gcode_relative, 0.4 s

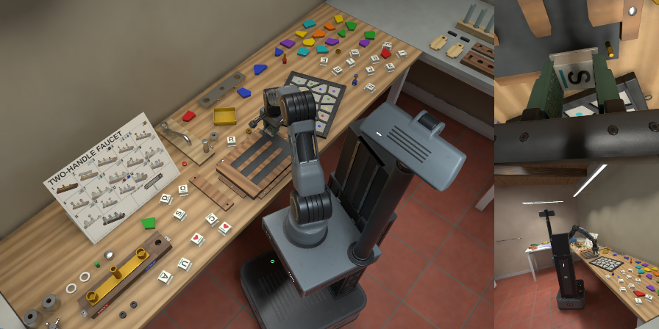R -48 -467 57, 0 -1 -100, 36 -93 1, 33. Base. Camera 520 523 1419, -24 -52 -82, -90 43 -1

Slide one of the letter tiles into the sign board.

G91 G1 X6.2 Y1.5 Z-22.2 A0.3 B0.1 C0.0 S21.3
